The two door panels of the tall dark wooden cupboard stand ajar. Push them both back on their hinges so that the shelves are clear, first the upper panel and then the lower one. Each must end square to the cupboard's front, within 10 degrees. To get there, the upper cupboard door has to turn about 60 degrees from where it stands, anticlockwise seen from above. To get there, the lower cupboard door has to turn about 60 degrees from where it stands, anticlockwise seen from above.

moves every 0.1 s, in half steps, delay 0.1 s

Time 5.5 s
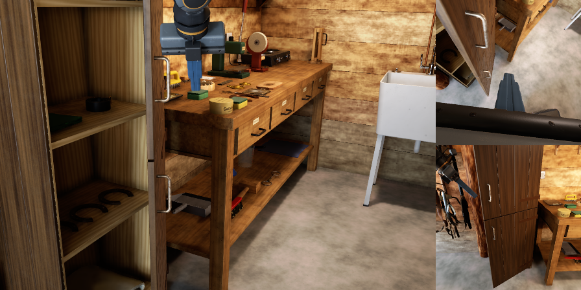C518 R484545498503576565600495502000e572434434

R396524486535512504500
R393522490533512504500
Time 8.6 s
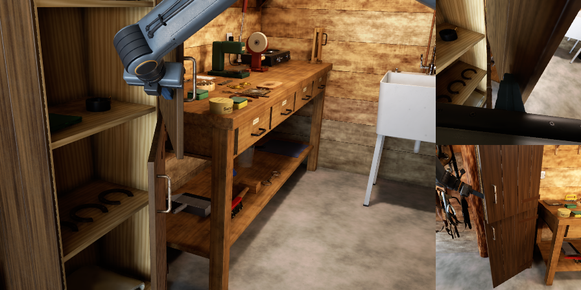C518 R468556523513550586599501485000e548462441

R604500528
R601500532
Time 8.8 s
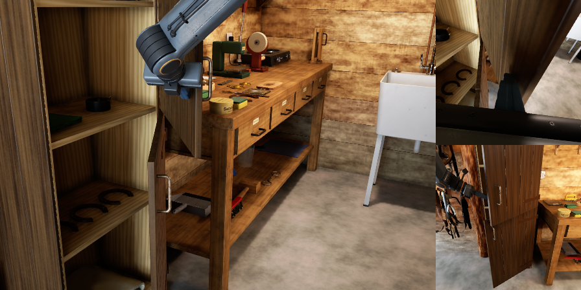C518 R482556526513550586599500485000e553455443

R597500537
R597500540
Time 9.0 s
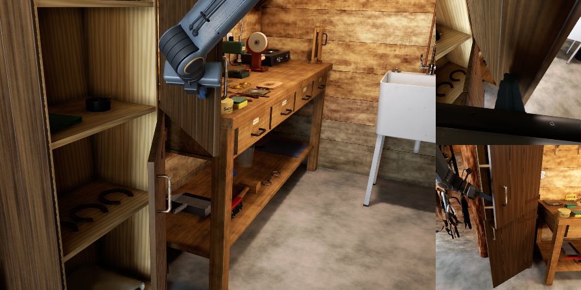C518 R490556529513550586599500485000e558449445

R595500545
R595498548
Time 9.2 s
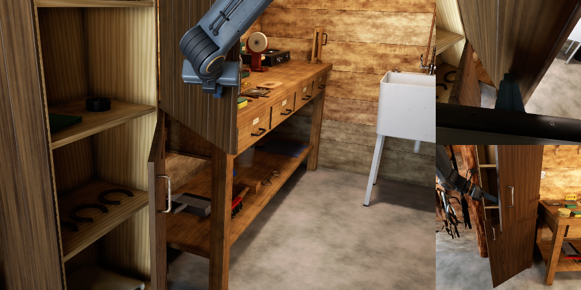C518 R503556534513550586599500485000e563445447

R591498553
R588500556
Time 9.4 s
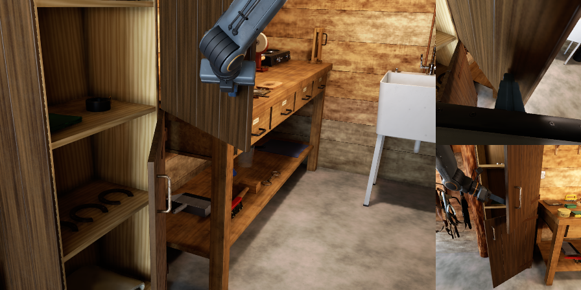C518 R513556539513550586599500485000e568441449

R587500562500500500500
R583500564
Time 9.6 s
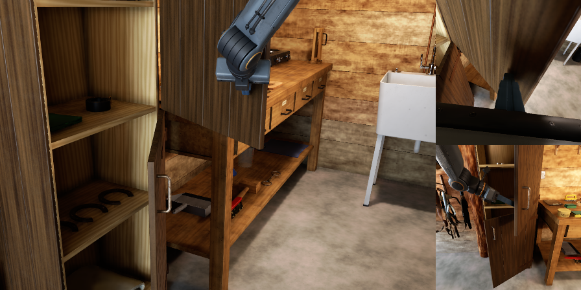C518 R522556545513550586599500485000e573439452

R581500568
R576500571
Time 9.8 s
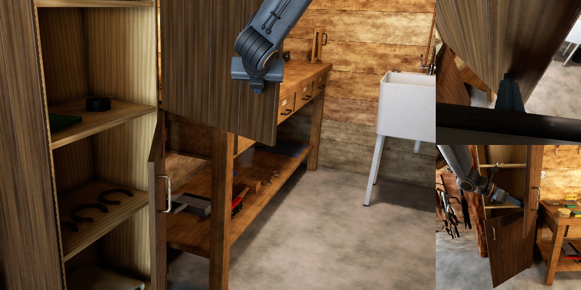C518 R531556552513550586599500485000e577437456

R572498573
R567498572
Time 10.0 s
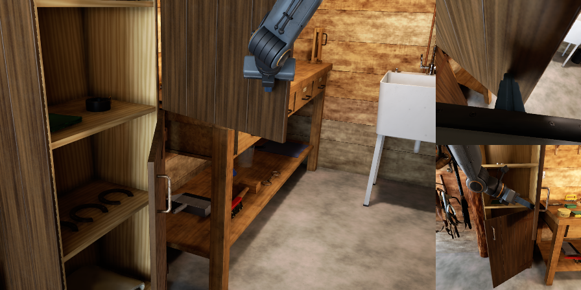C518 R537556557513550586599500485000e581436460

R559500567
R550500563
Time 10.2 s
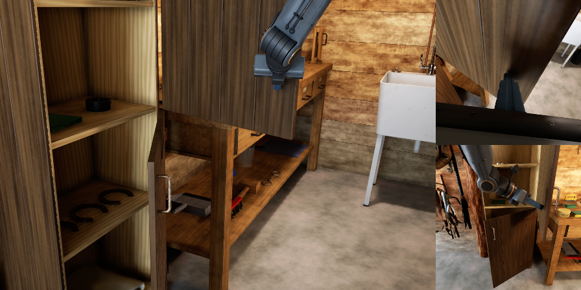C518 R546556567513550585599500485000e585436464

R543500558
R536500551
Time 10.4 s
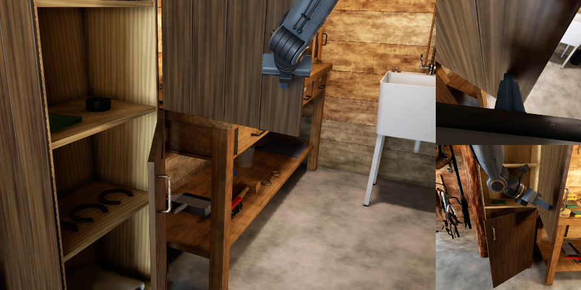C518 R552556574513550585599500485000e588436467

R529500543500498500500
R522498536
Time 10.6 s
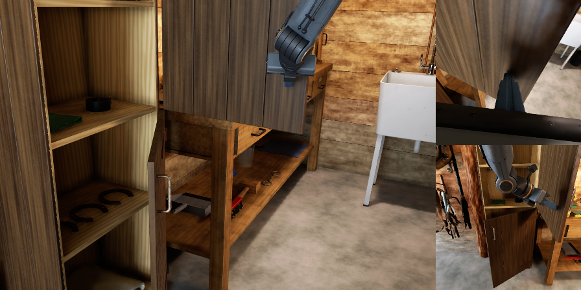C518 R555556578513550585599500485000e590437470

R518498529
R512498521
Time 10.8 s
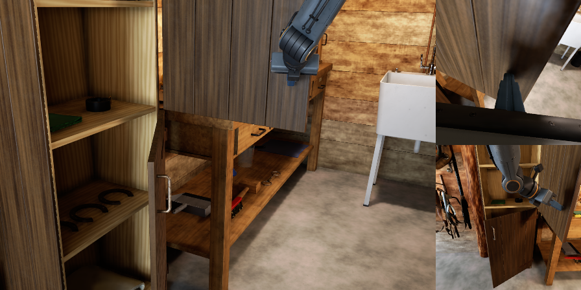C518 R557556583512550585599500486000e591437472

R507500512
hold
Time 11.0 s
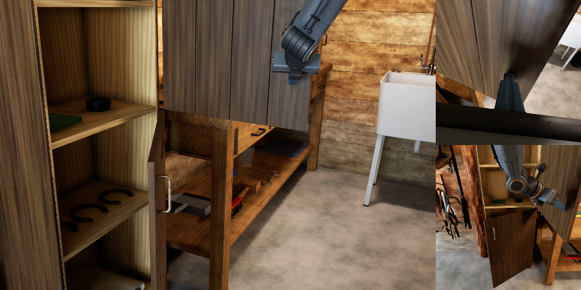C518 R559556586512550586599500486000e592437473

hold
hold
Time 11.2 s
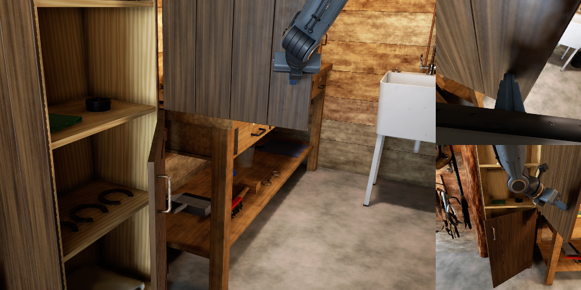C518 R560556587512550586599500486000e592437473

R488504491
R474506481
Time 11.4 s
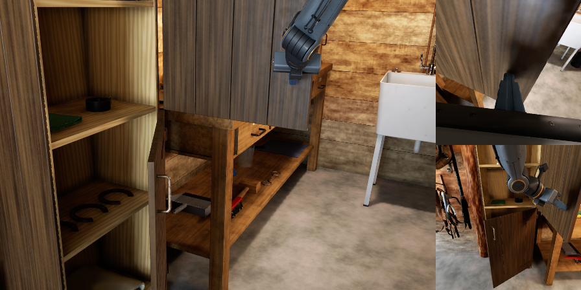C518 R560556586512550586599500486000e592437473

R455512469497500499500
R443516460497498499500
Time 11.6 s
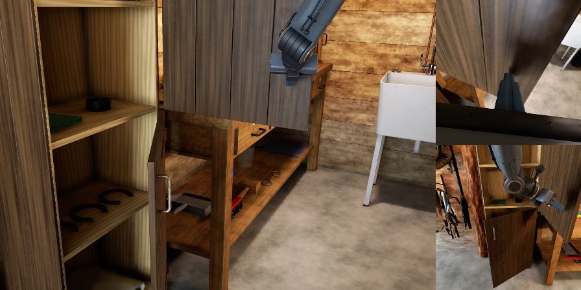C518 R556556584512550585599500486000e591438473

R426520451496498500500
R415520444494498501500
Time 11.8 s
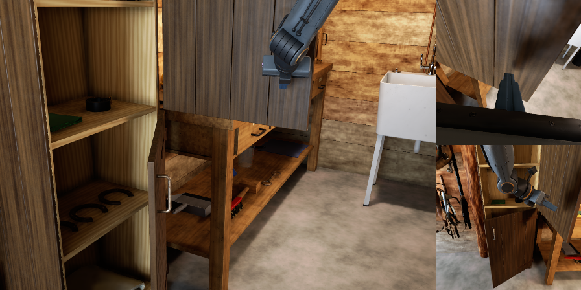C518 R549559579512551585599500486000e587439471

R409522438493496500500
R409524438493496500500
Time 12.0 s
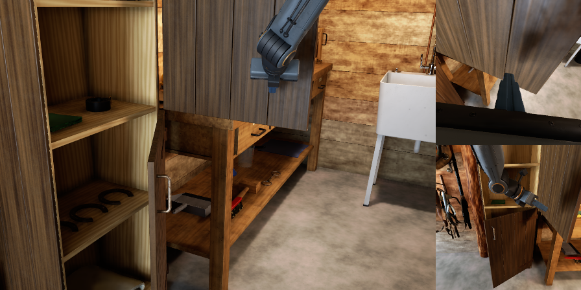C518 R540561573511554584599500487000e583440469

R409524438494496501500
R409524438492498502500
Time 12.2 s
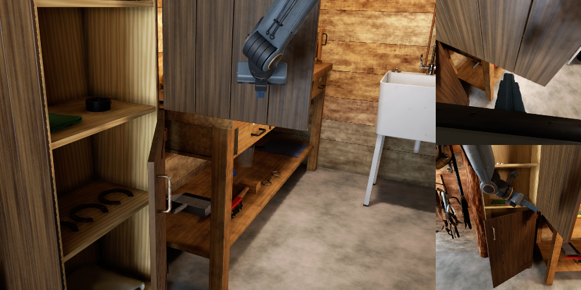C518 R530563566510555583599500488000e578442466

R409524438491496501500
R408522441491496501500
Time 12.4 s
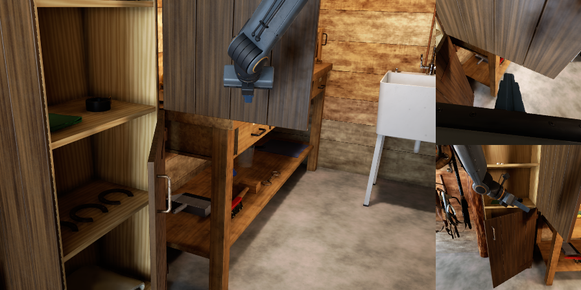C518 R523565561509557582599500489000e573444463

R408522441491496501500
R408522441492496502500
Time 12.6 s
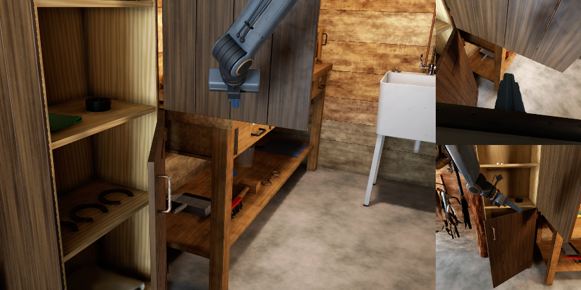C518 R513568555508560580600499490000e568447461

R408522441494496501500
R406522442494496501500
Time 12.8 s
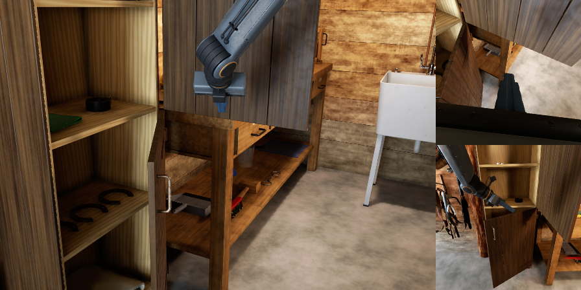C518 R503570549507562578600500491000e564450458

R405522443494496501500
R406520445494496501500
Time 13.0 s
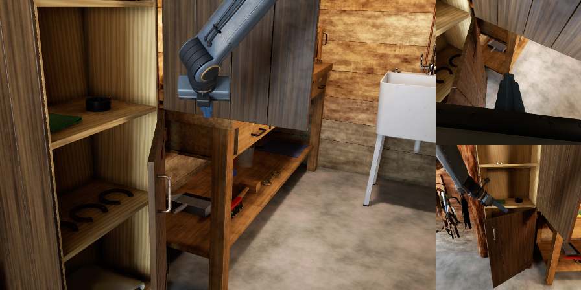C518 R494572542506564577600500492000e559454455

R403520449493498500500
R401518453494498501500
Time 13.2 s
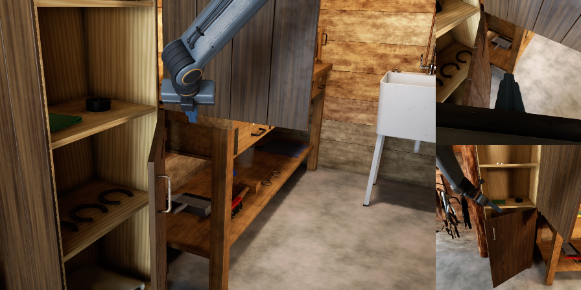C518 R481575535505566575600500494000e554458453

R399518456494496501500
R398516459
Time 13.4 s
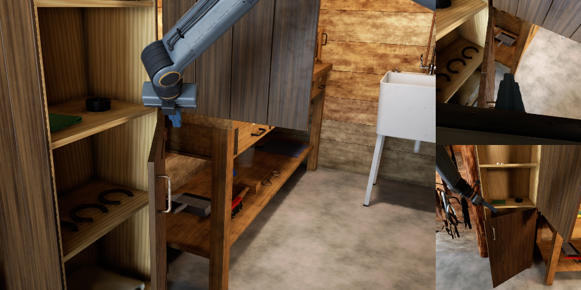C518 R470577530505567574600500494000e549465450

R400520467497498502500
R406524476
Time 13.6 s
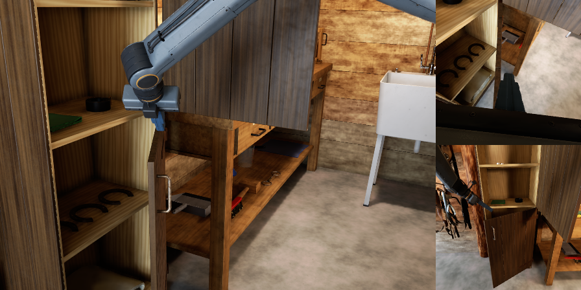C518 R462578527504568573600499495000e544472448

R419530486498498501500
R435542493
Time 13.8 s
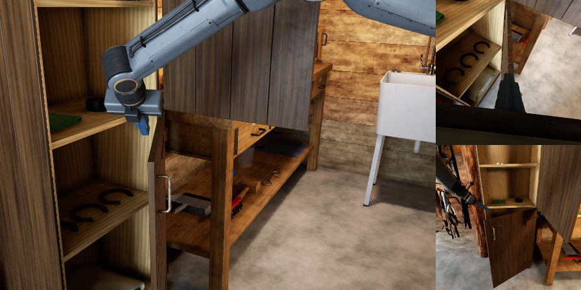C518 R450582523504569572600500495000e539482447

R454558498
R469570500
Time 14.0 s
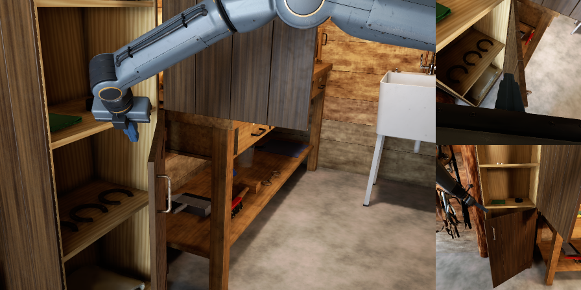C518 R445585523504570572600499495000e536493447

R482570501
R491562501
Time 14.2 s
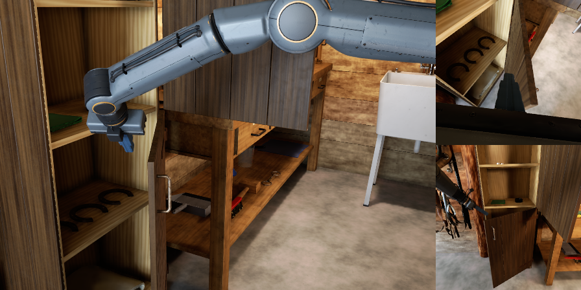C518 R441595522504570572600499495000e534503446

R497558499
R500556500
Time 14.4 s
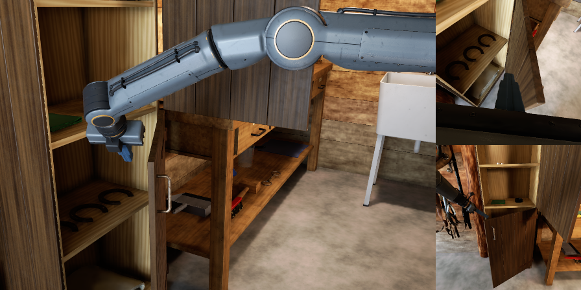C518 R440601522503569572600500496000e533510447

R503554501
R504550502
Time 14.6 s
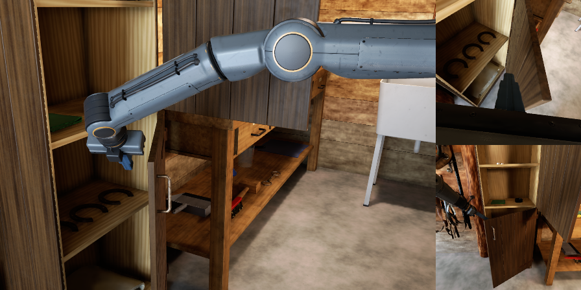C518 R440606522503569572600500496000e533515447

R503542501
R503532501
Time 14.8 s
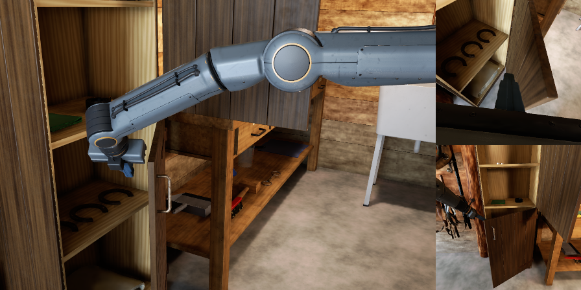C518 R441611522503569572600500496000e533520447

R500518500
hold
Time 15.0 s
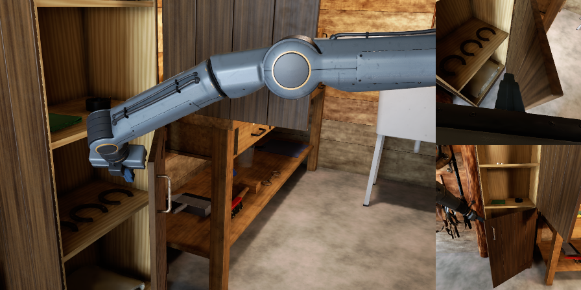C518 R441615522503569572600500496000e533523447

hold
hold
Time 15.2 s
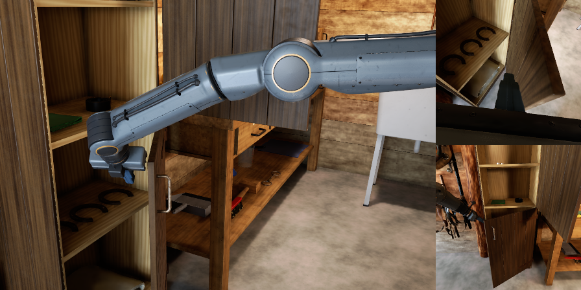C518 R441616522503569572600500496000e533524447

hold
R512500500
R526500501500502500500
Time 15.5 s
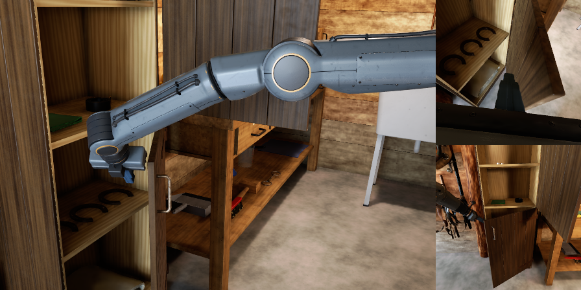C518 R441616522503569572600500496000e533524447

R538498500500504500500
R542500500500504500500
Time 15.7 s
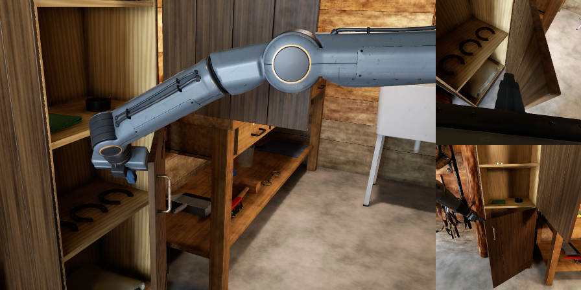C518 R444616523503569572600500495000e533519447

R545500501500504500500
R549500500497504499500
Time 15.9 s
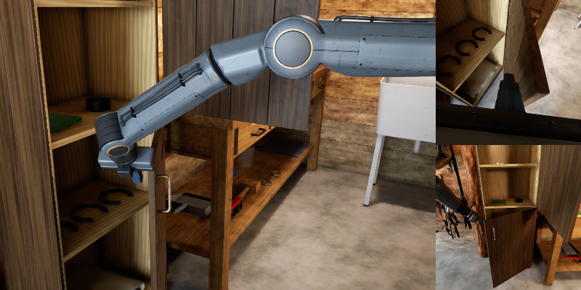C518 R448616523504569572600500494000e533513447

R558500502497506499500
R569498505500506500500
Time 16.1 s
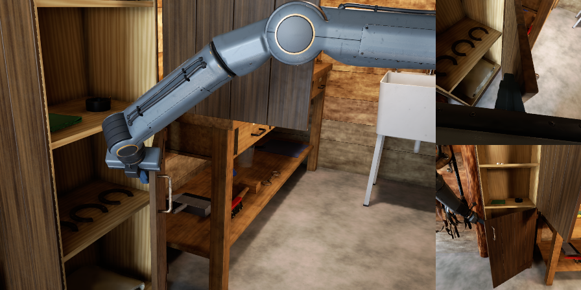C518 R453616523505569572600500493000e534507448

R582500511500506500500
R595500515500506500500
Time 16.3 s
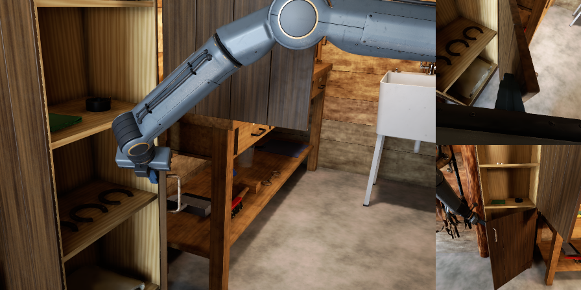C518 R460616523507569572600500491000e535500449

R601500520499506498500
R602500522499506498500
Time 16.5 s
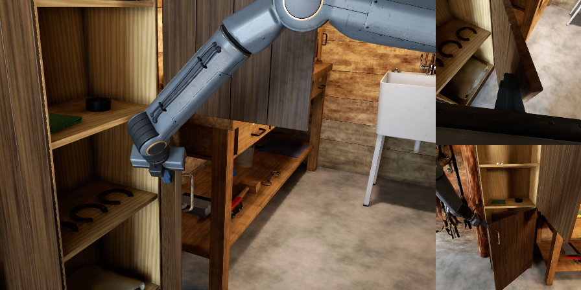C518 R467616524507569572599501489000e537493451

R601500528
R600500530
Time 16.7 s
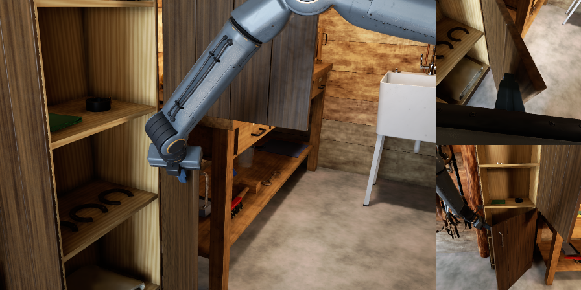C518 R478616526509570571599500488000e540486453

R599500536500504500500
R599500540
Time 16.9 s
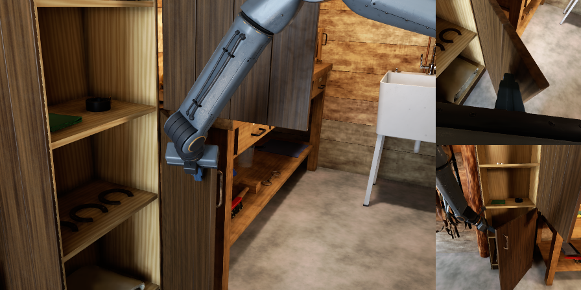C518 R488616530509570571599500487000e543481456

R595500545499504498500
R595500548501504497500
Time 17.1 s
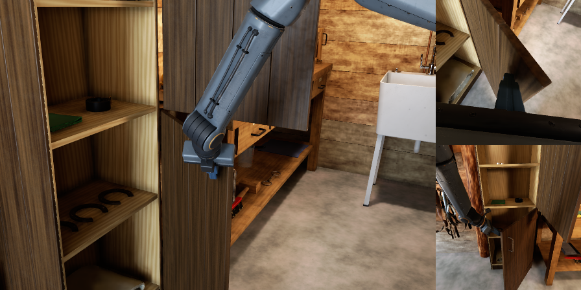C518 R501616535510570571599501486000e546477460

R591500553502504499500
R590500555
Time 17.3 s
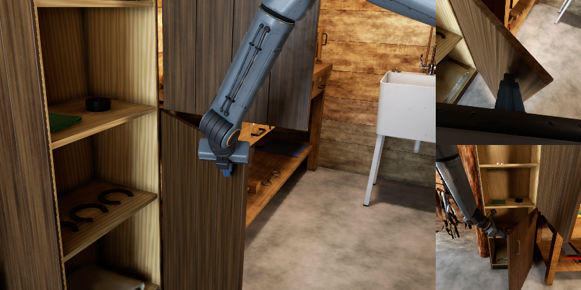C518 R511616540511570571599500485000e550474465

R586498560500504500500
R583500564
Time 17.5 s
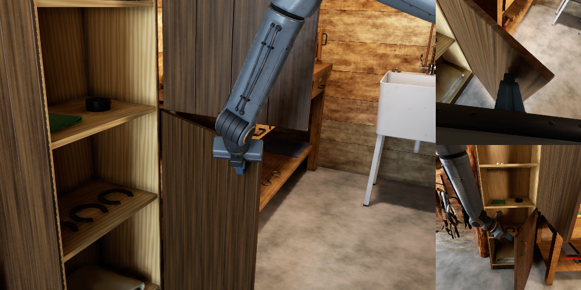C518 R521616546511569571599500484000e554472470

R582500569499504498500
R578500570
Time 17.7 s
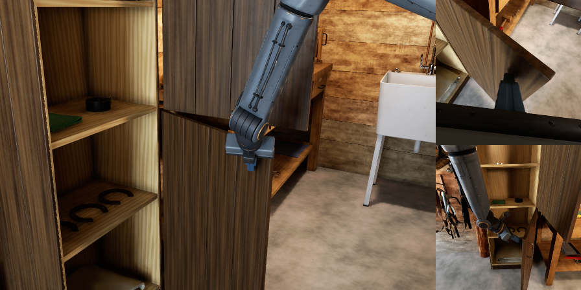C518 R529616552512570571598501483000e558471475

R571498571502504499500
R567498572
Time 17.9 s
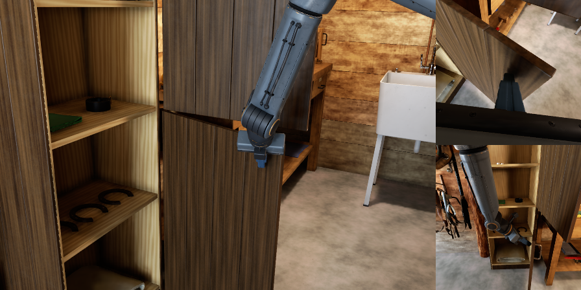C518 R536616558513570570598500482000e563470481

R558500568
R550500563500502500500
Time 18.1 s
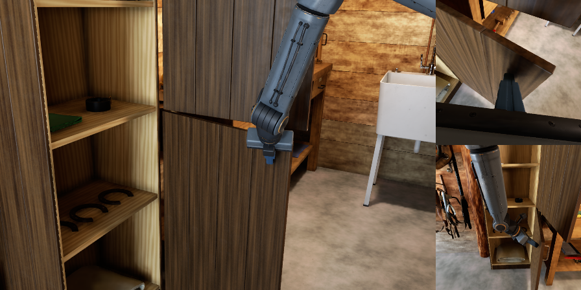C518 R545616567514569571598500481000e567470486

R542498557
R536498551500502500500
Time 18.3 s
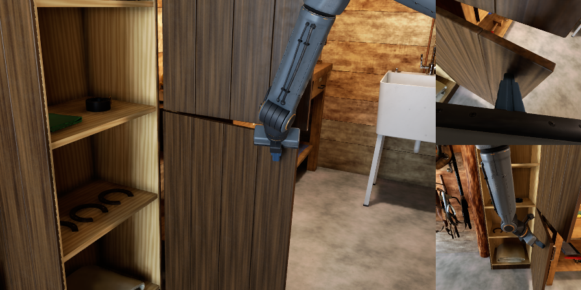C518 R550616574514570570598500480000e571471490

R530500542
R525500537
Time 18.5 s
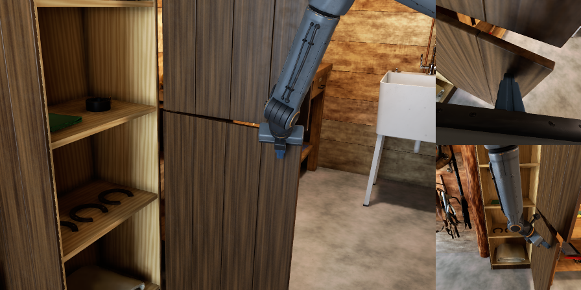C518 R553615579514570570598500480000e574471493

R519500528
R512500521
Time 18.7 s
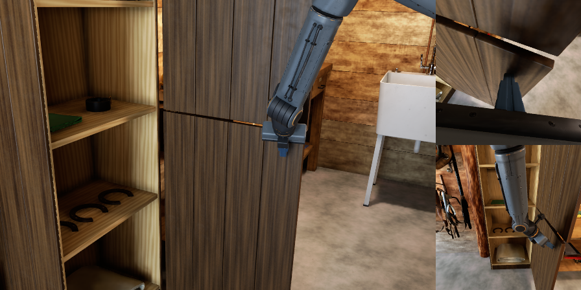C518 R556616583515570570598500479000e576472495

R507500512500502500500
hold
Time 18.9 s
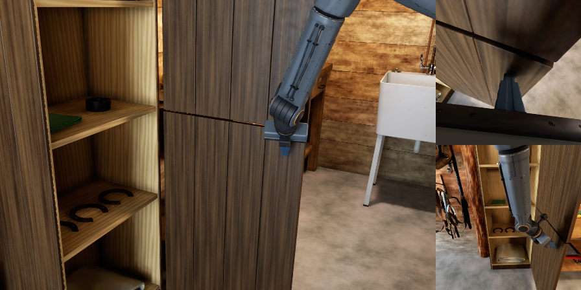C518 R558616586515570570598500479000e578473496

hold
hold
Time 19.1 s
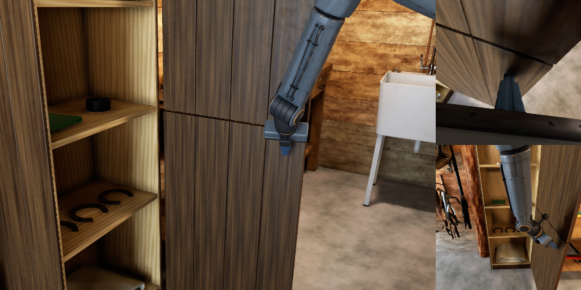C518 R559616587515570570598500478000e578473496

R493498488
R487494471500500500540
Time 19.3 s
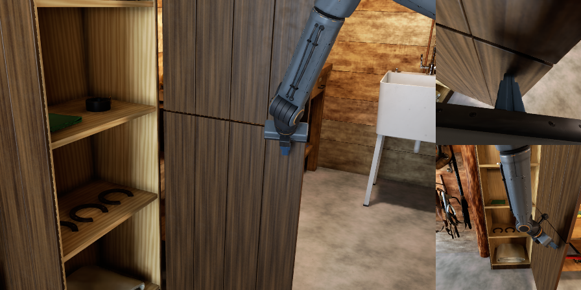C518 R559616587515570570598500478000e578473496

R482490450500500500540
R480486437500500500540
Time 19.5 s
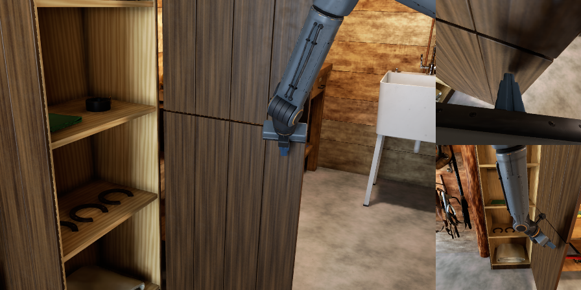C518 R557615583515570570598500478000e577472495

R481478418500500500540
R487472405500500500540
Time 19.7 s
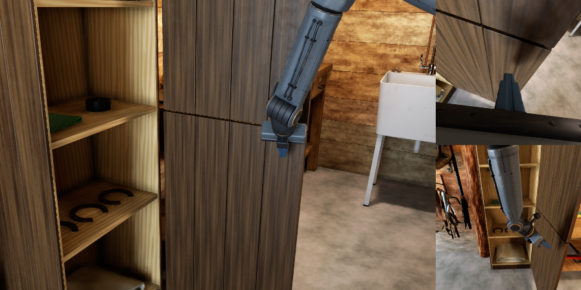C518 R555613575515570570598500479006e575469491

R495470403500500500540
R502470410500500500540
